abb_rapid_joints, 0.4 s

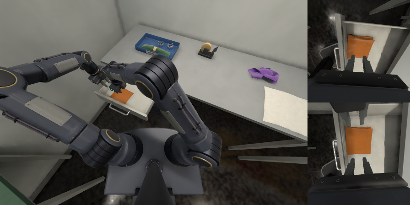R joints -60 64 -17 73 -1 49 -15, 432 223 901, 17 11 -98, 90 -43 10, 24. L joints 45 36 40 91 -35 62 -110, 482 328 900, 2 -20 -98, 90 -43 10, 24. Torso joints 495. Base. Head 0 63. Camera 36 2 1488, 45 0 -89, 0 -100 0
T_ROB_R: MoveAbsJ [-59.9,63.9,-17.2,72.8,-0.7,48.7,-14.9], vmax, fine, tool0;
T_ROB_R: g_MoveTo 24.1;
T_ROB_L: MoveAbsJ [45.4,36.1,40.5,91.2,-35.3,61.8,-109.8], vmax, fine, tool0;
T_ROB_L: g_MoveTo 24.1;
Set_torso [494.7];
Set_base [0.0,0.0,0.0];
Set_head [-0.1,63.0];

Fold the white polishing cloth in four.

T_ROB_R: MoveAbsJ [-57.8,59.9,-16.7,78.0,-1.8,47.4,-18.5], vmax, fine, tool0;
T_ROB_R: g_MoveTo 36.1;
T_ROB_L: MoveAbsJ [43.2,35.3,39.9,92.8,-35.7,60.9,-105.7], vmax, fine, tool0;
T_ROB_L: g_MoveTo 36.1;
Set_base [-0.1,0.1,0.0];
